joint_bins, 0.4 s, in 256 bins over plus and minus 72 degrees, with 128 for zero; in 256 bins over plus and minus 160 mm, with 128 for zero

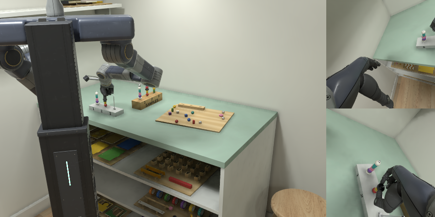R joints 34 56 -88 79 25 -60 55, 596 -129 69, 3 0 -100, 100 -1 3, 10, tips 17 29 107, 18 64 108, 7 45 65, -10 43 57, -22 41 52. L joints -44 41 52 112 -24 -98 -24, 496 182 218, 0 0 -100, -100 0 0, 96, tips 15 12 123, 21 -106 124, 4 -106 125, -13 -107 122, -28 -104 102. Torso joints 633. Base. Camera -1185 -183 683, 92 -15 -36, -17 -99 -2

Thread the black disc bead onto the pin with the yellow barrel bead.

128 128 128 128 128 128 128 47 127 122 128 127 133 128 128 128 128 128 128 128 128 128 128 128 128 128 128 128 128 128 255 128 128 128 128 128 128 128 128 128 128 128 128 128 128 128 128 128 128 128
